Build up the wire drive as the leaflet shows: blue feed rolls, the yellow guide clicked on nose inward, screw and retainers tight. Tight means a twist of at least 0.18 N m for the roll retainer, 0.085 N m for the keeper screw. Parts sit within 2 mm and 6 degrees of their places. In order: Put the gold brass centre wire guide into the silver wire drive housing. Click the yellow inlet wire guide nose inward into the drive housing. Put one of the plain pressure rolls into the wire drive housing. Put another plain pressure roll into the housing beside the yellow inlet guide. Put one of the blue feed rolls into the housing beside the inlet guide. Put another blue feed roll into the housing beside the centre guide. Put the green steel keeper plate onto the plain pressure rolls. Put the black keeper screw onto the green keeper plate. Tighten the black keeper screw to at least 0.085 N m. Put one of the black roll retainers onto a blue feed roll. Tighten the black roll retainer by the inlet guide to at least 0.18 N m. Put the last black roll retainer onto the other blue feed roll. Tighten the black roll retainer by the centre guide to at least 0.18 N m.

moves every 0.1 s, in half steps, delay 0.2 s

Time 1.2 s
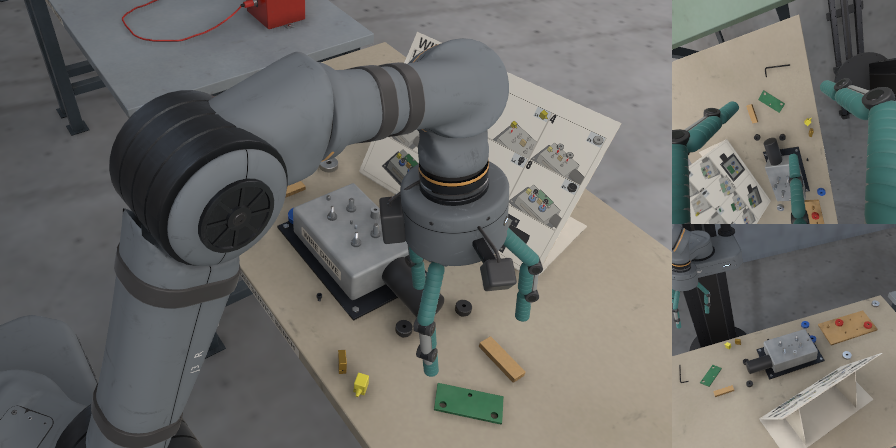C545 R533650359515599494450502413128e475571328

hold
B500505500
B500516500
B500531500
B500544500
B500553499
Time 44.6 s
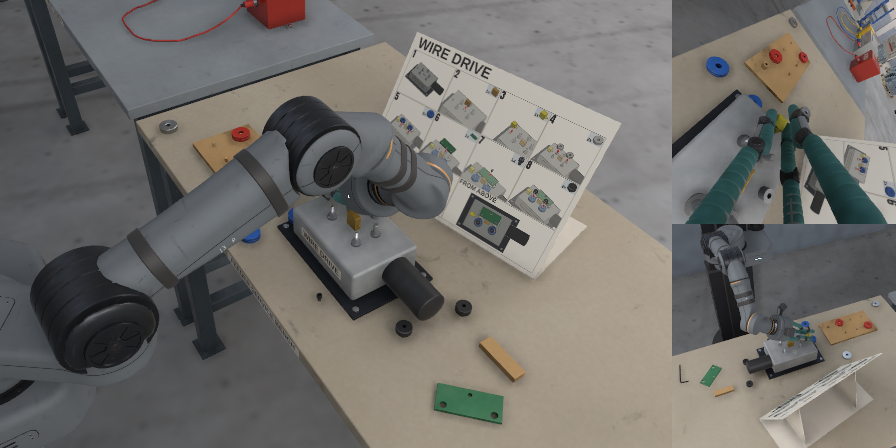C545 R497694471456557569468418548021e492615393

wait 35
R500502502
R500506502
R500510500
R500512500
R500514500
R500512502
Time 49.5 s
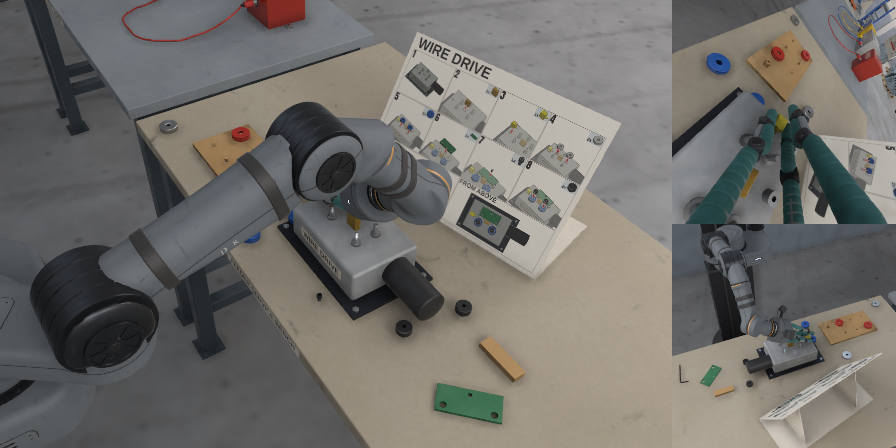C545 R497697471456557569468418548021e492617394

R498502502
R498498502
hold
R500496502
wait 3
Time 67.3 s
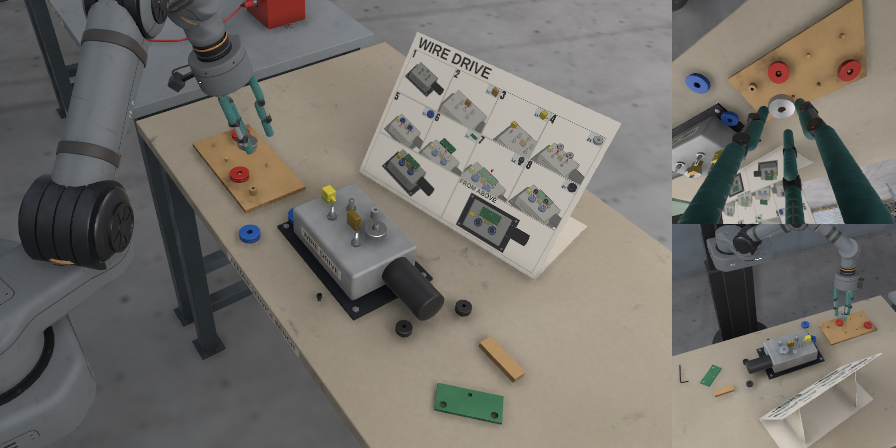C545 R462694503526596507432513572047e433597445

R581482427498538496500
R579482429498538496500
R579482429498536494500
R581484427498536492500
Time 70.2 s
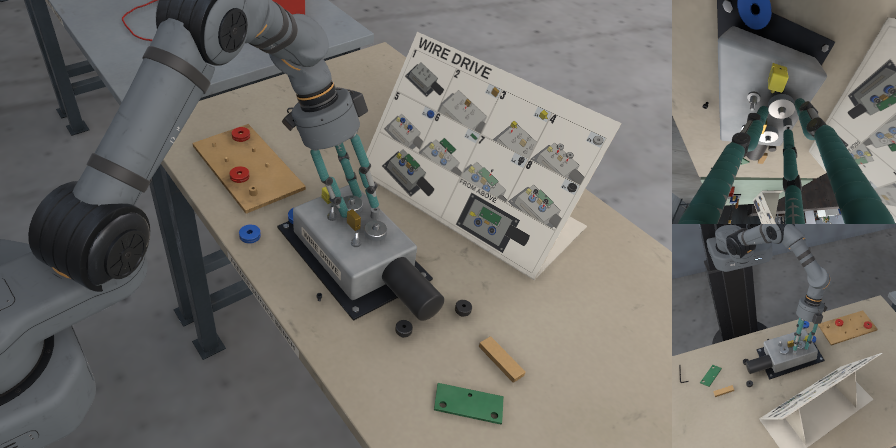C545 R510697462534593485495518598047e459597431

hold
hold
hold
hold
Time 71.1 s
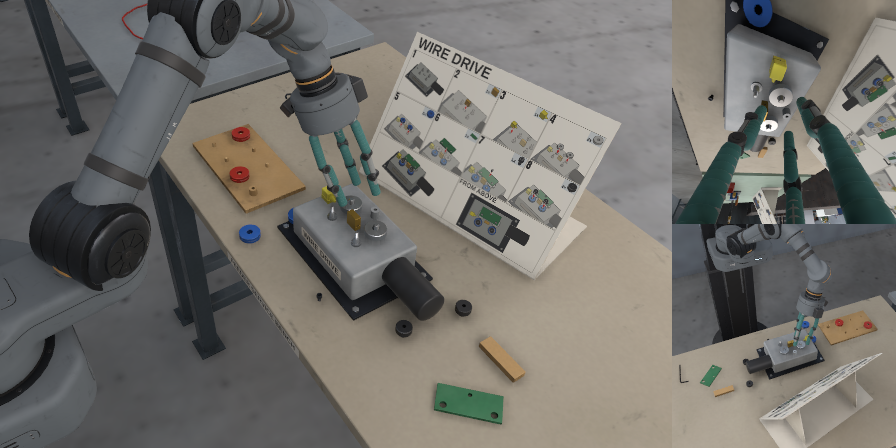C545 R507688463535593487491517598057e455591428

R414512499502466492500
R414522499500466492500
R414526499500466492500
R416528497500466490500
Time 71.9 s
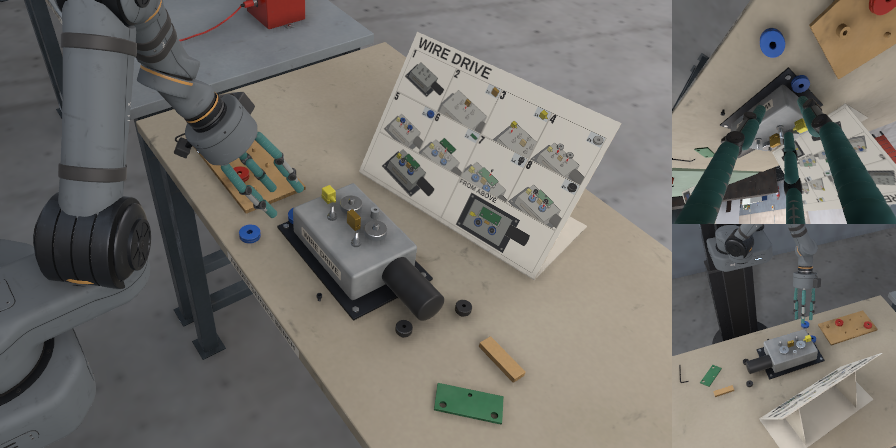C545 R473694462550586510448521583057e434581422

R432532499498474488500
R452534499498478490500
R474534500498484492500
R490524500498492496500
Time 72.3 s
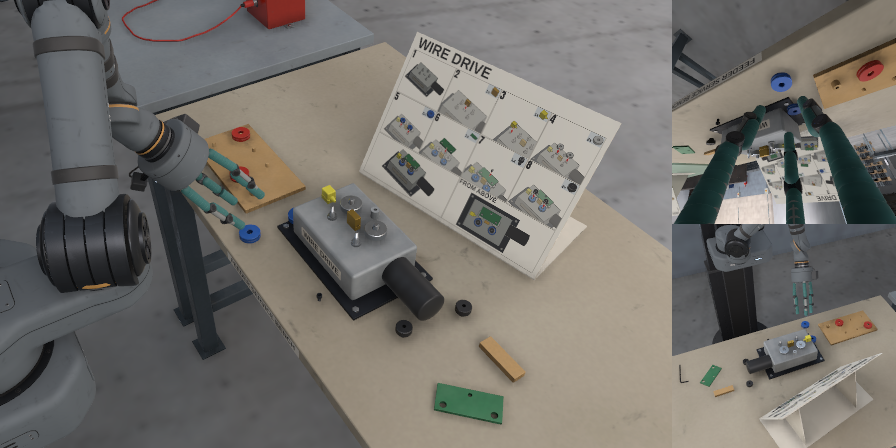C545 R456701461557580521433529569057e419587426

hold
R500502500
hold
hold
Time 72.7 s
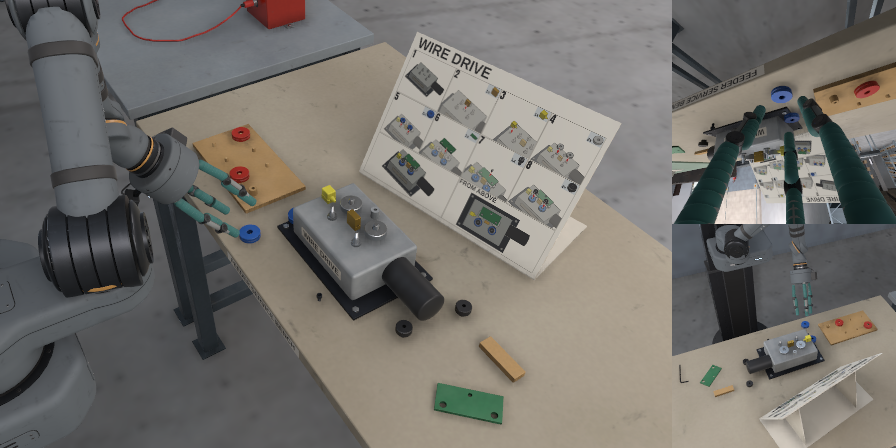C545 R455705461557579523431531566057e417590428

hold
R512520506
R524538510
R528540512
R524534510
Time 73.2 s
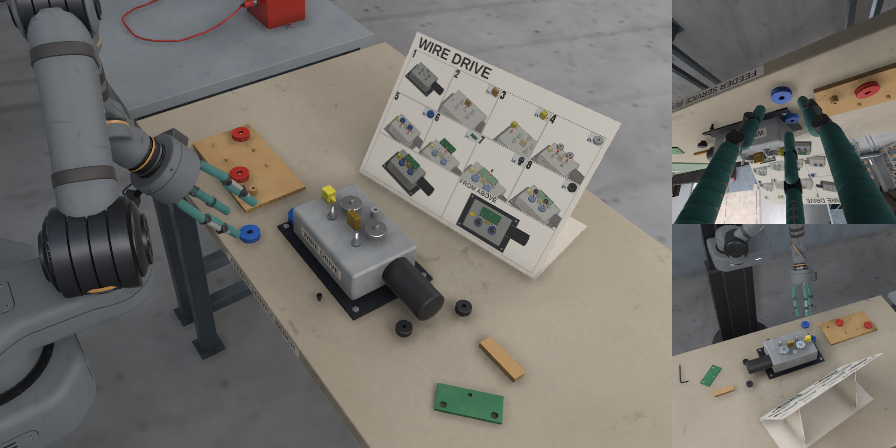C545 R457708462557579523431531566057e419594431

R518524506
R512516504
R504508504
hold
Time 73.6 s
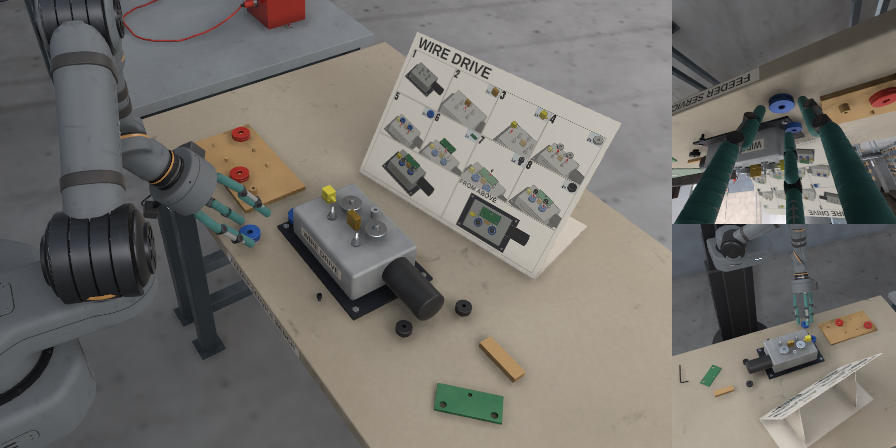C545 R461714464557579522432531566057e422598433

R500500500
R500500500500500500480
hold
hold
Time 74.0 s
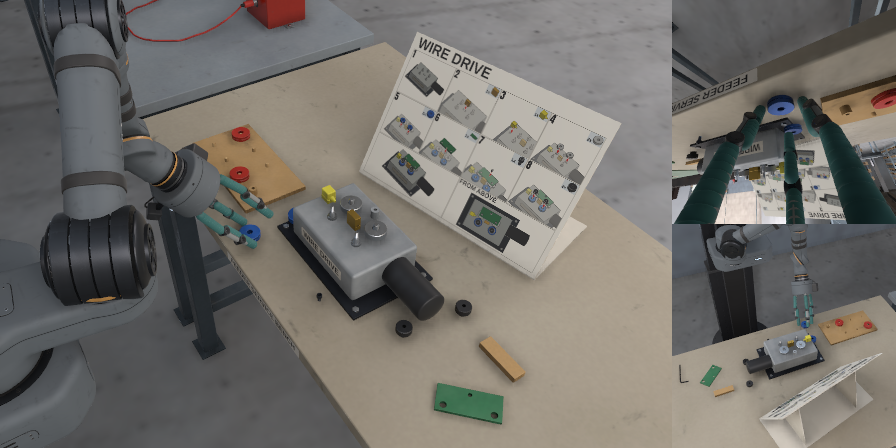C545 R462715464557579523431531566057e422599433

hold
hold
hold
hold
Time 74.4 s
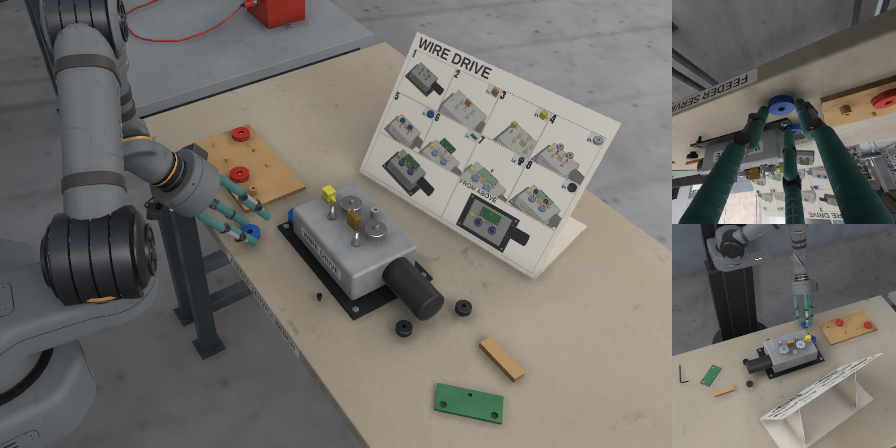C545 R462715464557579523431531566046e422599433

hold
R504466500
R510430498500498500500
R530416494500494500500
R554420491500492500500
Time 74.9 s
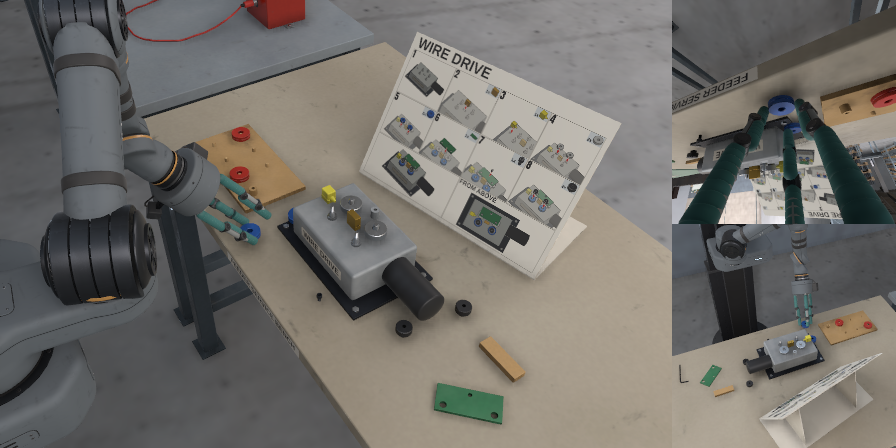C545 R462710464557579523431531566046e424593429

R574432489500490500500
R582442487500488500500
R588450487500488500500
R590458487500490498500
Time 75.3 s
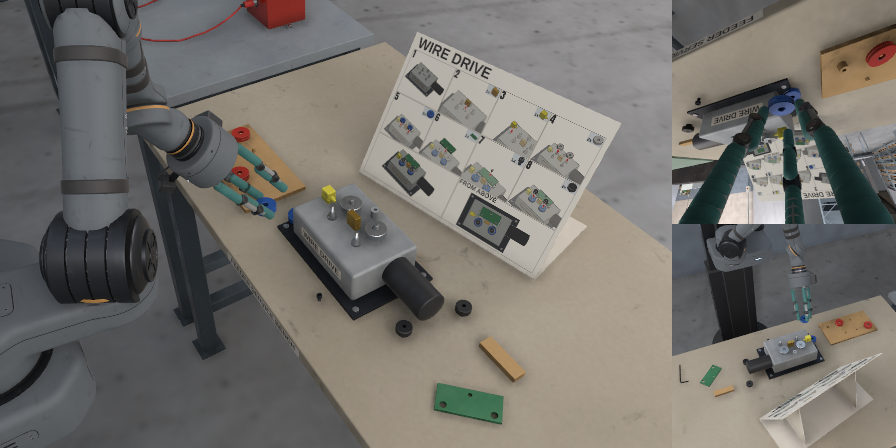C545 R473695463555579526427530561046e432583418

R584468487502492498500
R574478489502492500500
R554492493502492500500
R534508494
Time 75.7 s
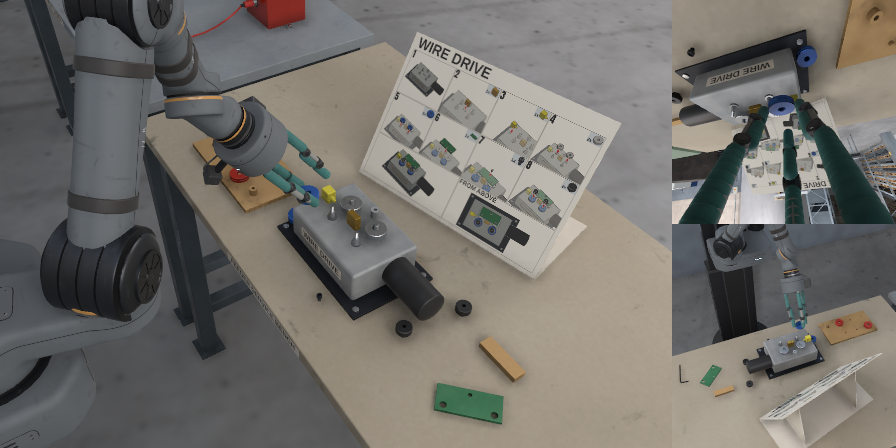C545 R494686460552579531422530555046e446578404

R516510498500498498500
R504506500
hold
hold
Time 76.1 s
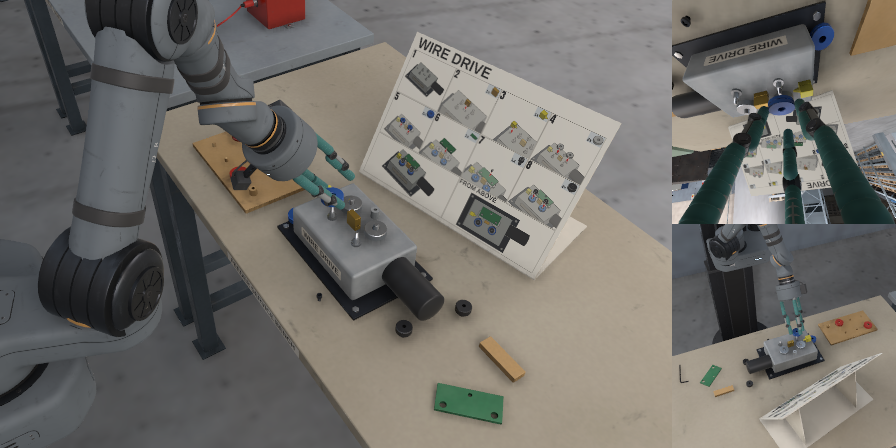C545 R500687459552579533420530552046e450580403

R500500500
hold
R500502500
R500512500500498500500
R500524502498496502500
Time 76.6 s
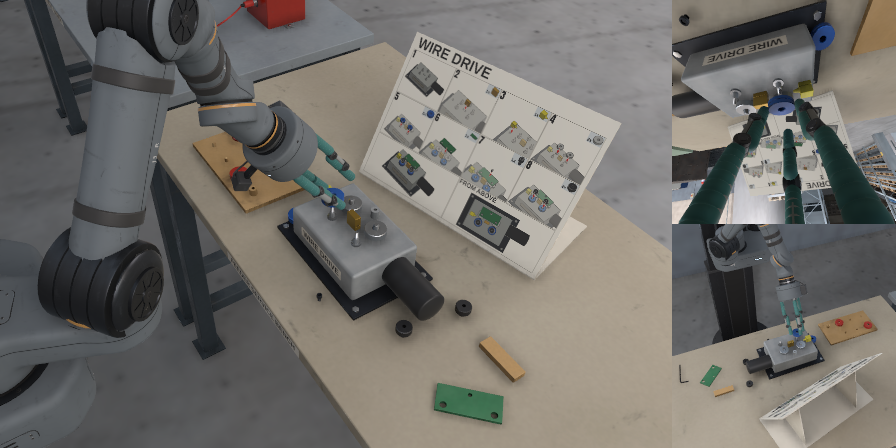C545 R500687459552579533420530552046e450580403

R500522500
R500514500
R500510500
R500512500
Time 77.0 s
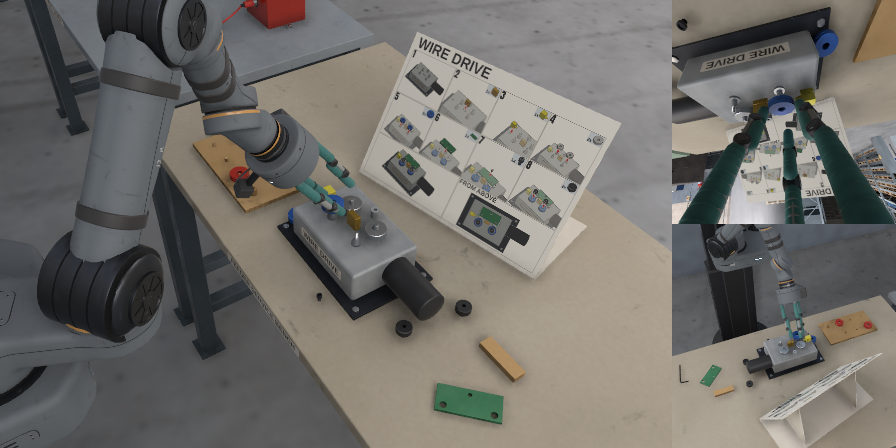C545 R500691459550580533419530551046e452583405

R500516500
R500516500
R498516498
R500514500
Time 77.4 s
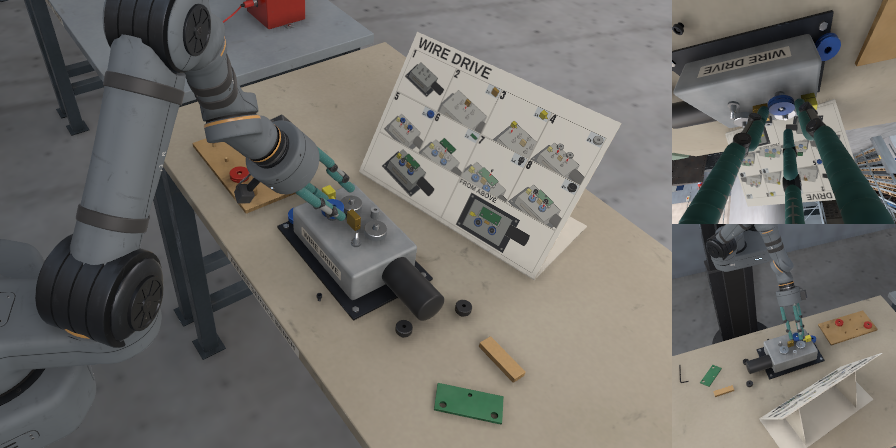C545 R500695459551580533419530551046e452585406

R500510500
hold
hold
R500504500500500500514
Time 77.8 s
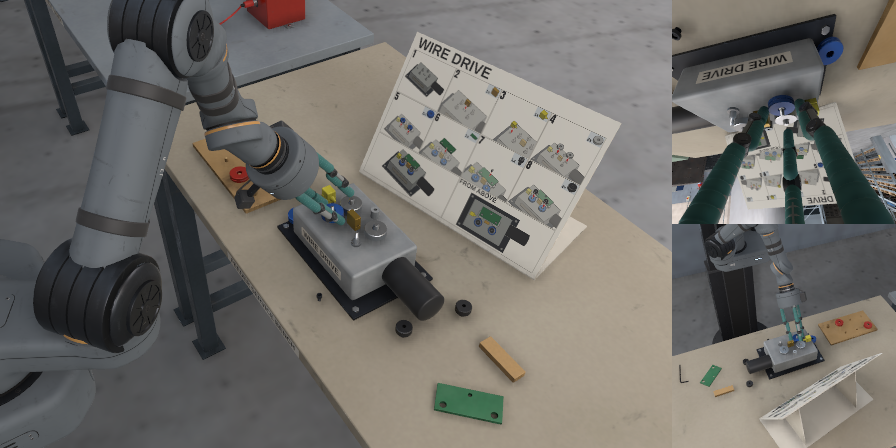C545 R500696459551579533419530551046e453587406

R500504500500500500508
R500502500
hold
hold
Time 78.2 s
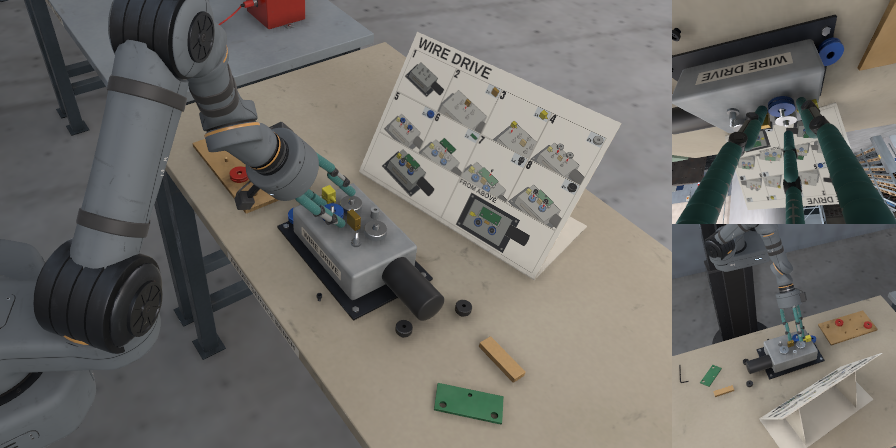C545 R500697459551579533419530551054e453587406

hold
R500464502
R498434504498504504504
R488446512498510512500
R480476522496518520500
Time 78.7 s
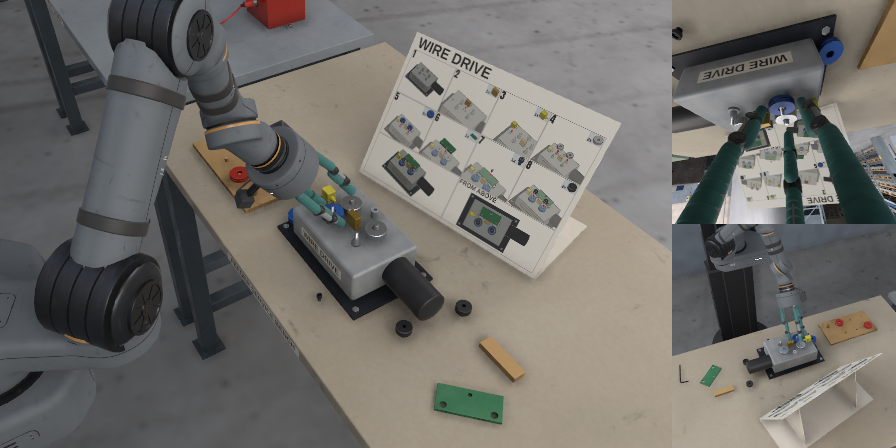C545 R501692459551580533419530551054e451582404

R476494530496522522500e481486546
R473502536496524522500
R470504534494526522500
R469508536494526524500
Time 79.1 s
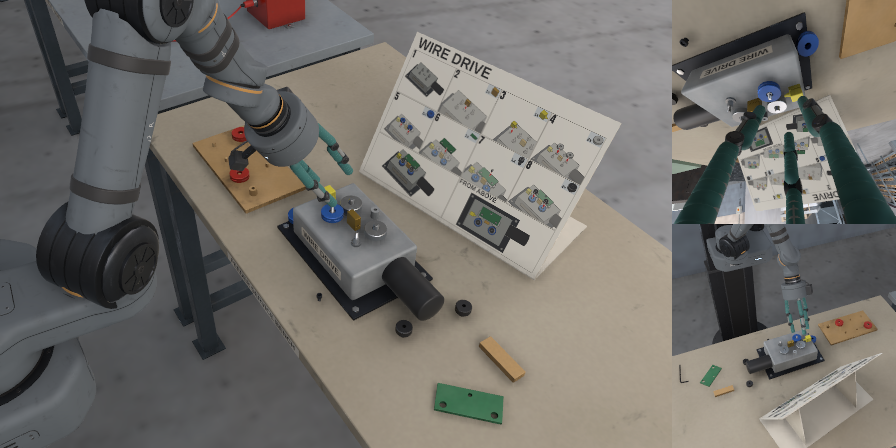C545 R496687464542587525423520561058e447578412

R469512538492526524500
R471518536492528524500
R468522534492530524500
R472528530490530522500
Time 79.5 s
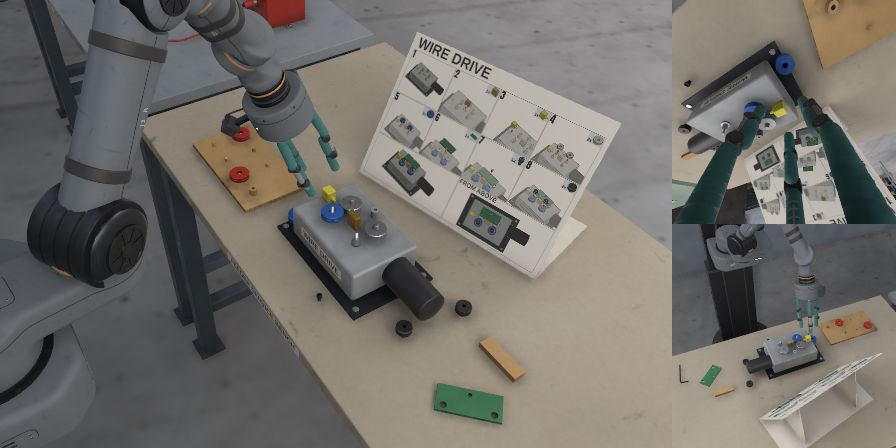C545 R490688471531594514433511573058e446581420

R476534526490528520500
R480540522488528518500
R484542516488528518500
R488542510488526514500
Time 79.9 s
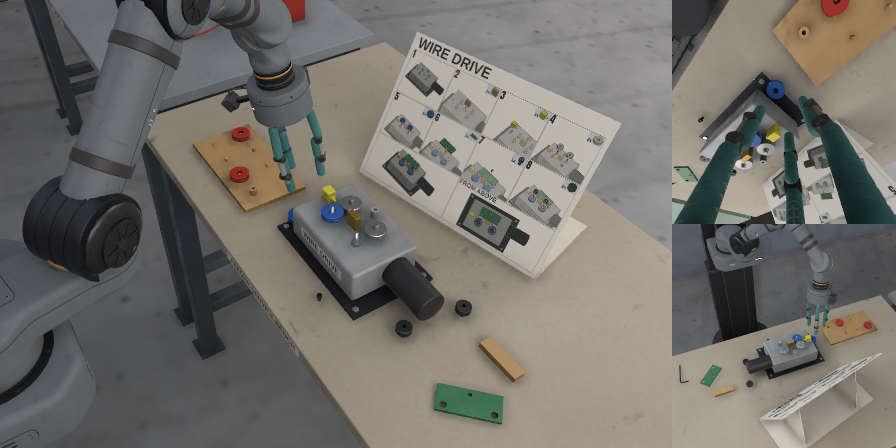C545 R483695478514599500451507587058e450593435

R494534504492520510500
R498520502
R502506500500502500500
hold
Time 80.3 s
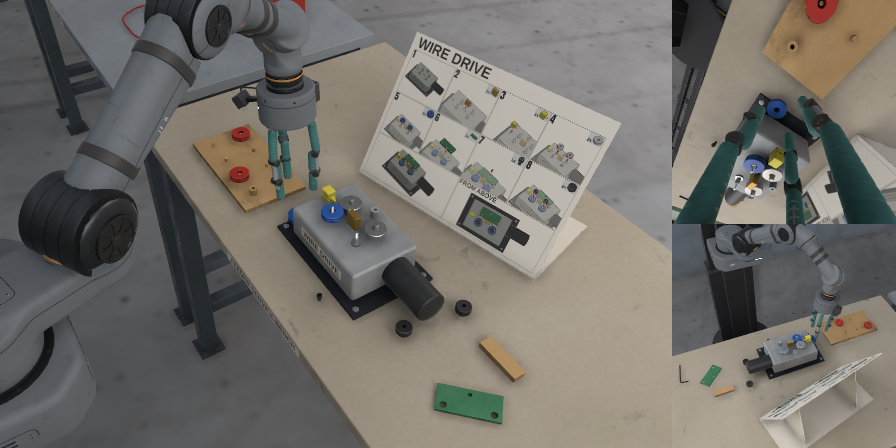C545 R481704480503599490466511593058e453603442

hold
hold
R502524496
R502546492500502500500
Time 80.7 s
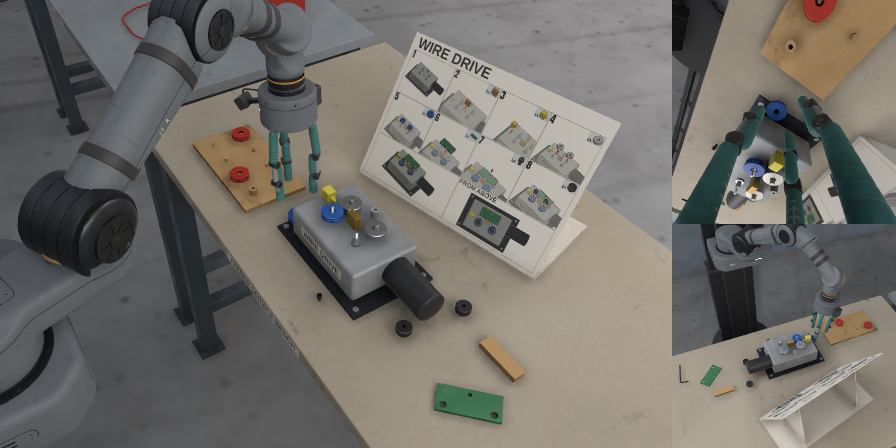C545 R481704480504599490466511594058e453603442

R502550494
R502542498
R502530496
R502520496
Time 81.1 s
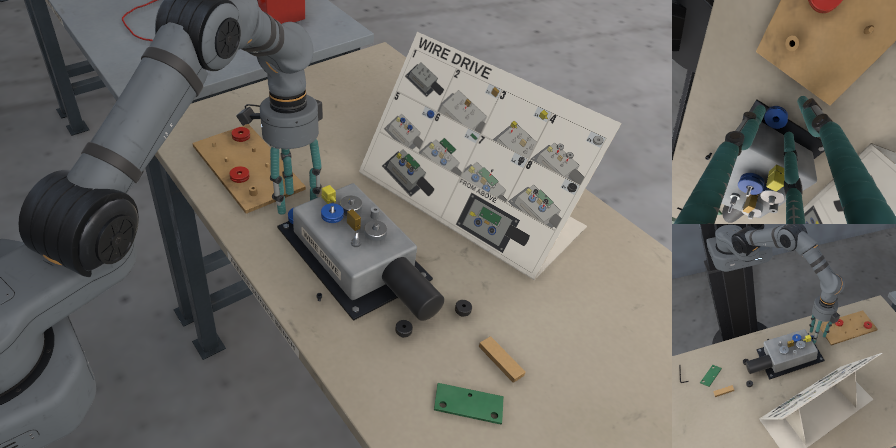C545 R481713479503599490467511594058e455606443

R500510500
hold
hold
R500500500500500500479
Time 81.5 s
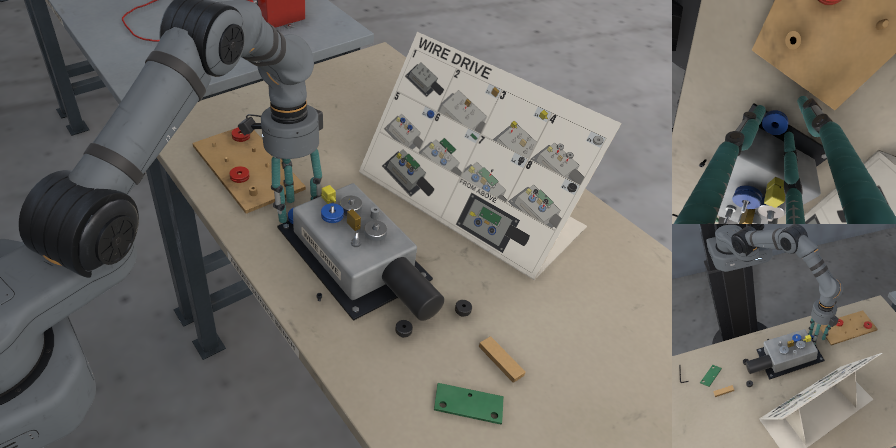C545 R482716479504599490467511594058e456609444

hold
hold
hold
hold
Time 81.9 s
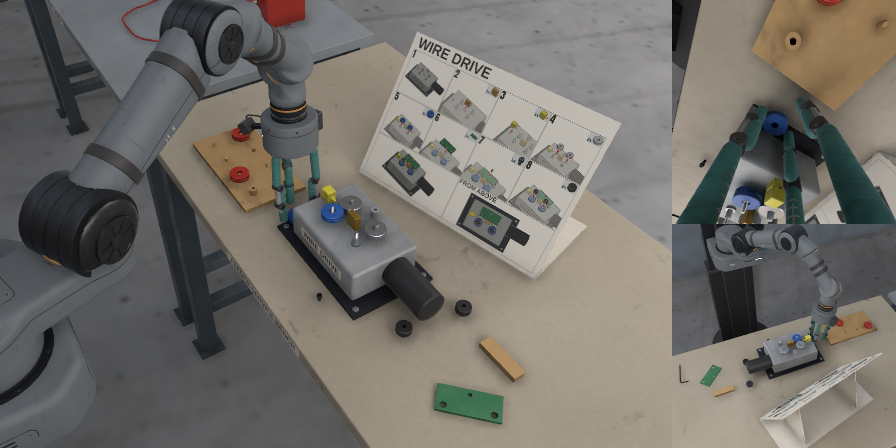C545 R482716479504599490467511594047e456609444

hold
hold
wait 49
R496462506
R494422510
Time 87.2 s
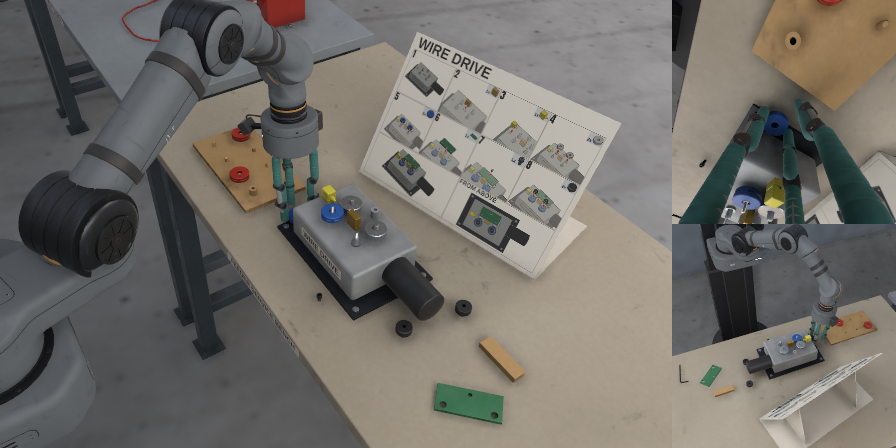C545 R482716479504599490467511594046e456609444

R494400508500498500500
R496400504500494500500
R500422502500482502500
R502448498500470504500
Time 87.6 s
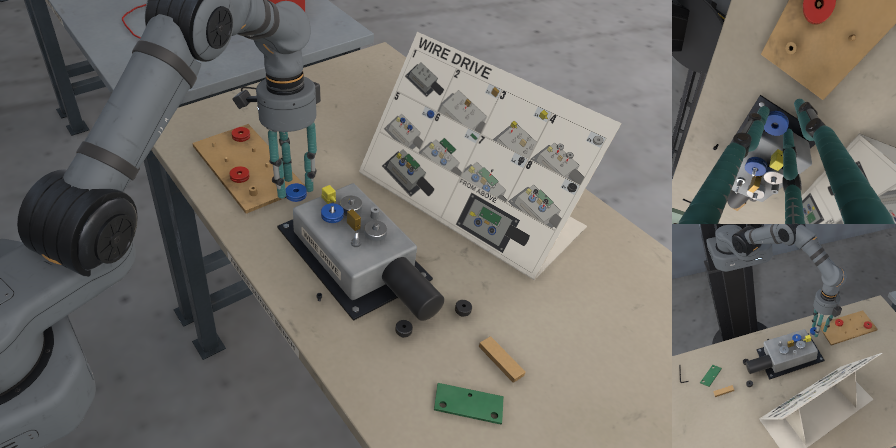C545 R480697480504600491465510593046e452599440

R506462492500464504500
R510466484500462502500
R514472476502462502500
R518480472502462502500
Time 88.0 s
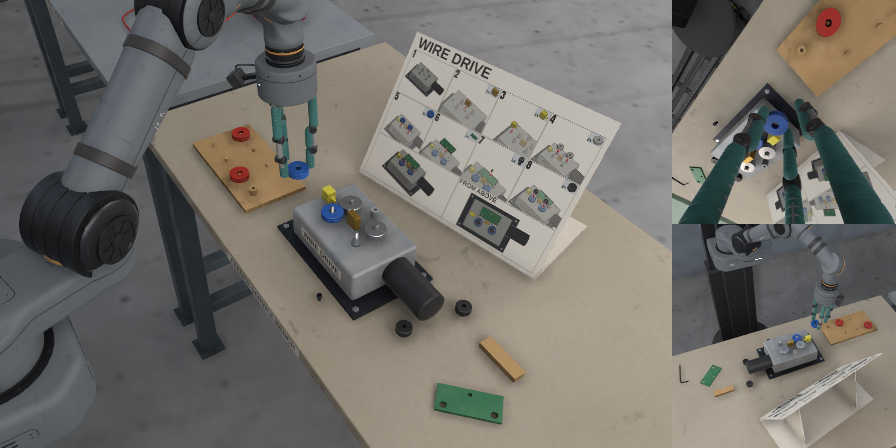C545 R482688479504600493442508581046e452594435

R520490468500462502500
R520496466500462502500
R520498466502462502500
R519500464502462500500
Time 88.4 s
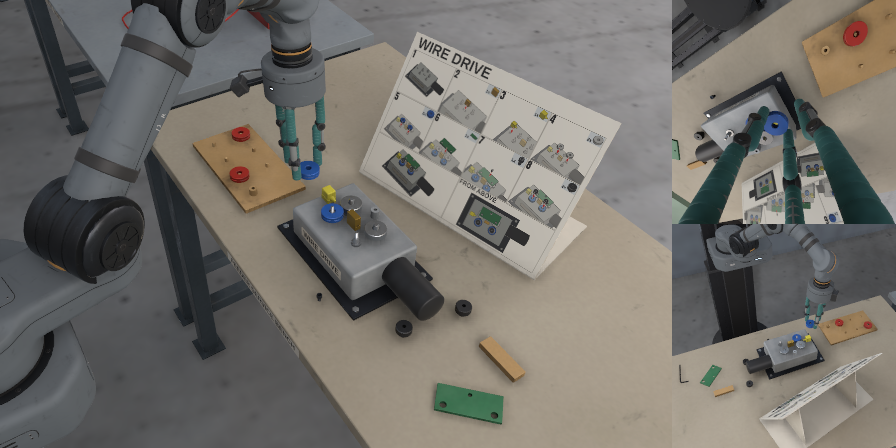C545 R486685472505600495421507561046e454590428

R519500464500462500500
R520500466500462500500
R520502466500464502500
R522502466500462500500
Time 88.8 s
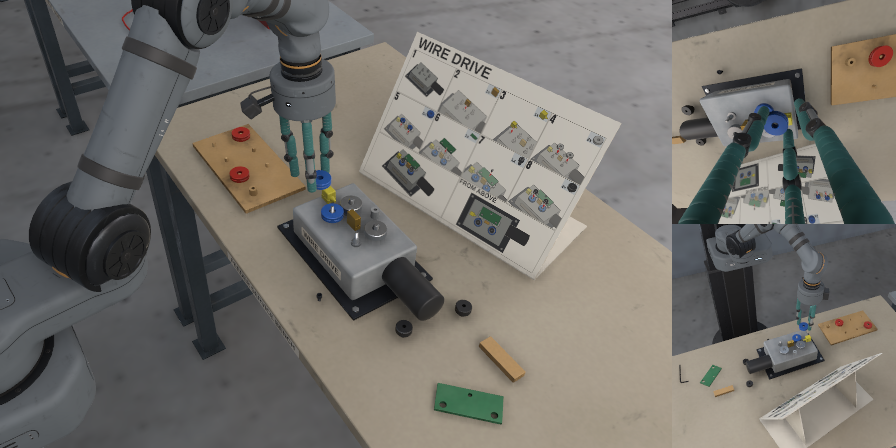C545 R490685464506600498407506535046e456586421

R520500466502462500500
R519500464502462500500
R519500464500462500500
R522500466500462498500
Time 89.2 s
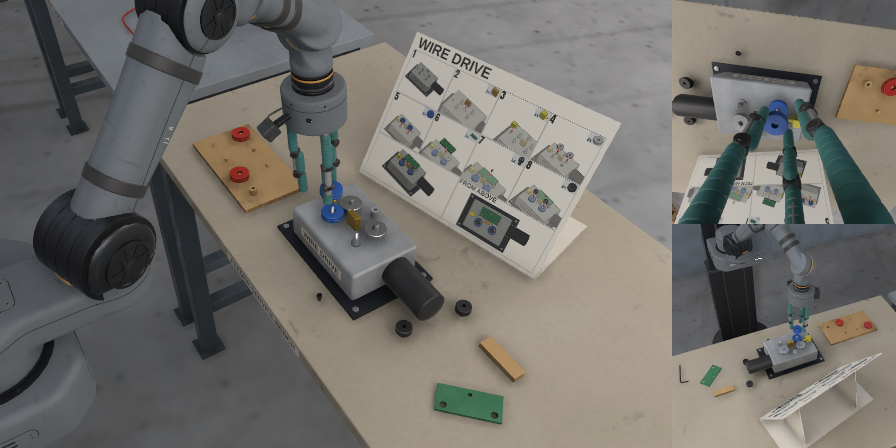C545 R494685458506600501401506511046e458585416

R522500466500464498500
R520500466500462498500
R520500466500462498500
R519502464500462498500
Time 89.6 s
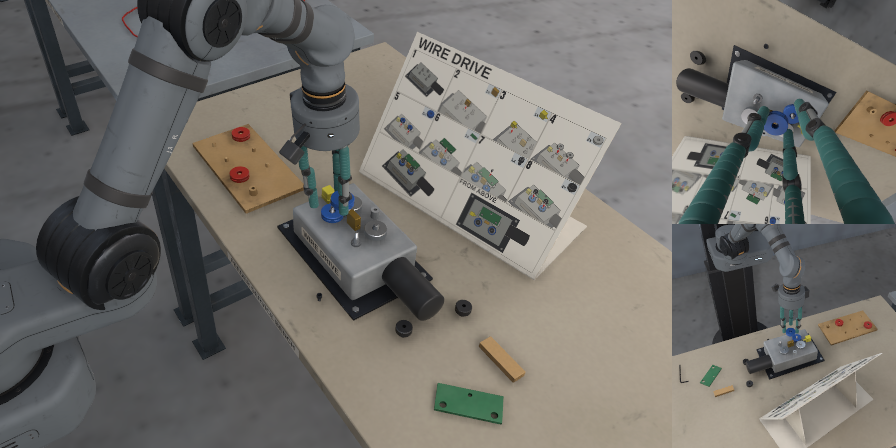C545 R500686449507600503403508478046e461583408

R520502466500462498500
R518506468500464498500
R516514474502464498500
R512522480500468498500
